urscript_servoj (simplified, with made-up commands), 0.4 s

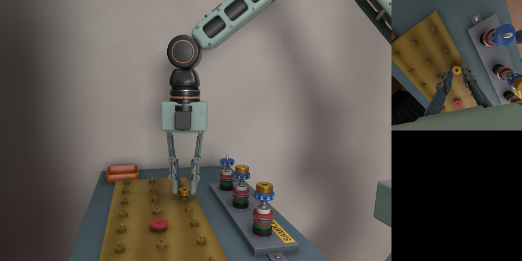R joints 45 31 22 100 -14 52 -93, 468 -239 900, 0 0 -100, -97 25 0, 26. Torso joints 304. Base. Camera 568 377 1125, -19 -97 -17, -98 20 1
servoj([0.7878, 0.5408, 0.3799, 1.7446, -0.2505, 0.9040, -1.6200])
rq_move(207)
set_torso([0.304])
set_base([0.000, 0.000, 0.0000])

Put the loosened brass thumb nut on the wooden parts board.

servoj([0.7853, 0.5495, 0.3767, 1.7476, -0.2544, 0.8930, -1.6172])
rq_move(216)
